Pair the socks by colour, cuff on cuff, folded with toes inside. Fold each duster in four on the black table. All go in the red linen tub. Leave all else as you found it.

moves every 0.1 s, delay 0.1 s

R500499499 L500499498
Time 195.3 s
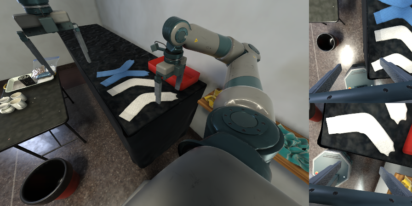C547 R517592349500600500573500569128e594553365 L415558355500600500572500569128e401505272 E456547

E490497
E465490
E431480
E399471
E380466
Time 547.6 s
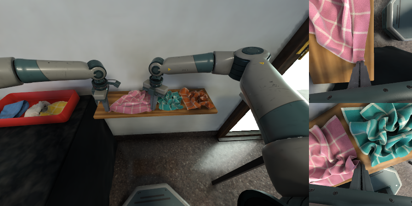C546 R497629362491599491586503449002e583547343 L428630360489599499513500401001e372539310 E494546

L497499498
L498494498
L499486498
L500478499e502486499
L501473499
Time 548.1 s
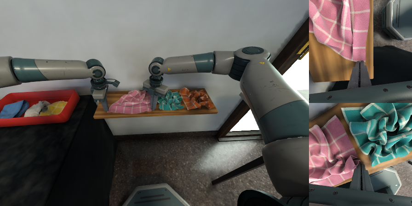C546 R498629362492599491586503449002e583547342 L427628359488599499513500401002e371539309 E494546

L501475499500501500507
L501479500500507498500
L502484500499514495511
L502487500499520493500
L503490499499523491506
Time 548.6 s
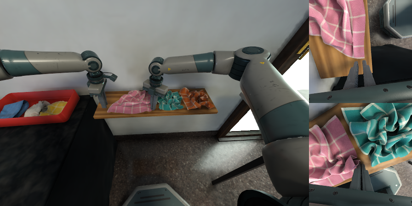C546 R498629362491599491586503449002e583547342 L428619360491600499505500400014e370534307 E494546

L504491499499524491500
L504492499500524491505
L504493498500524491500
L504494498500524491506
L504496497499524491500e492508494
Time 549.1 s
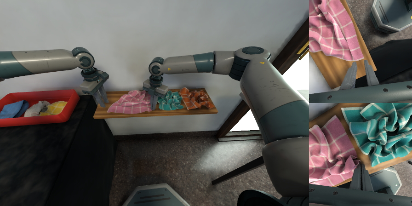C546 R498629362491599491586503449002e583547342 L429616359503600499473500404031e365536303 E494546

L504496498499523491500e494505495
L504497498499517493500e496504497
hold
L501499499
hold
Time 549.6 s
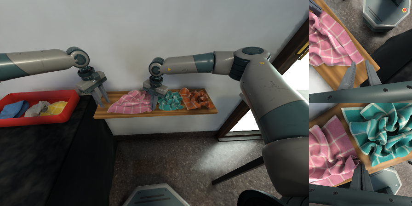C546 R498630362491599491586503449002e583547342 L430616359512599497451503413031e363538301 E494546

hold
hold
L502508498502503502500
L502516496503507504500
L503523495504511506500
L503524495504512506500
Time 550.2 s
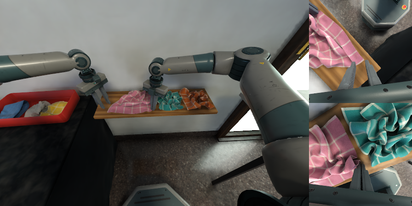C546 R498630362491599491586503449002e583547342 L430619358510599498447503415031e363539301 E494546

L502522497504512506500
L501520498504512506500
L501519498
L501518499
L500515499501502501500
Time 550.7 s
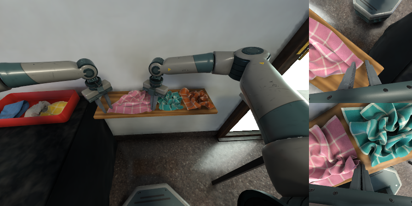C546 R498630362491599491586503449002e583547342 L431626357503600502436503424031e364542303 E494546

L500512499
hold
hold
hold
hold
L500503499500500500495
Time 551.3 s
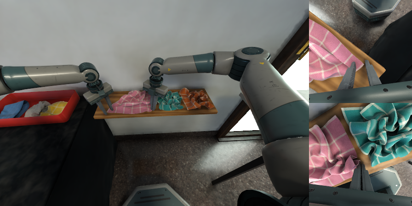C546 R498630362491599492586503449002e583547343 L430630358502600503434503425031e364544304 E494546

L501503500
hold
hold
L501503500499500501495
hold
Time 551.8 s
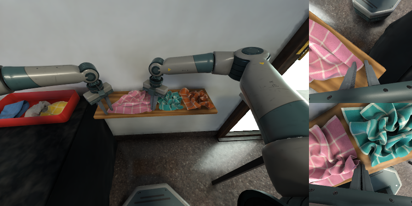C546 R498630362491599492586503449002e583547343 L431630358503600503434504425026e364544304 E494546

L501503500499500501495
L502503501
L502503502500500500496
L503503502
L503503503500500500496
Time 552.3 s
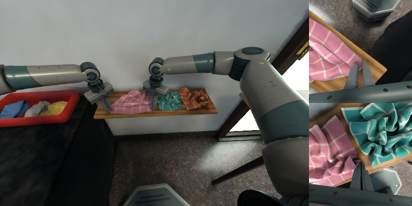C546 R497630362491599492586503449002e583547343 L431630359502600503434503425012e365544305 E494546

L504503503
L503503503499499500497e507498506
L503503503e507499506
L503503502
L502503501500500500500
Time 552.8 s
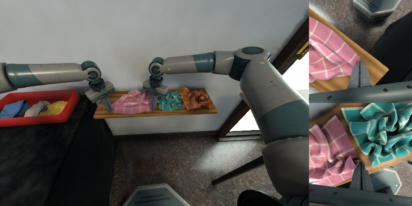C546 R497629362491599492586503449002e583547343 L432630360502600502434503425002e367543306 E494546

hold
L501503500
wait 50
R500494501500506501500 L500494501500496498500
R499485502500512502500 L500485503499493496500
R499476504500518504500 L499476505499490494500
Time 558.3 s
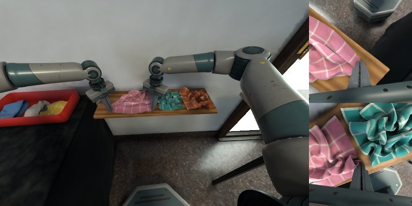C546 R497629362491599492585503447002e583547342 L433629360503600502435504424002e367543306 E494546

R499469504500520504500 L499469505498489493500
R499467504500521504500 L499467505498489492500
R499467504499521504500e509482496 L499466505498489492500
R498467504499521504500 L498466504498489492500
R498466504500521504500 L499465504498489492500
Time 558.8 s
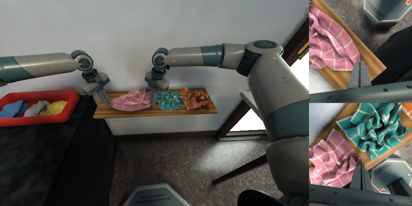C546 R497618364484599495567507426002e587542341 L432618362513599501447507415002e364540302 E494546

R499465503500521505500 L499465502498489492500
R499464503500521505500 L499464502499488493500
R500462502500519505500 L499462501499488493500e494488491
R499461501500517505500 L499461501500487494500e494486490
R499459501500515505500 L498458501500487494500e494484489
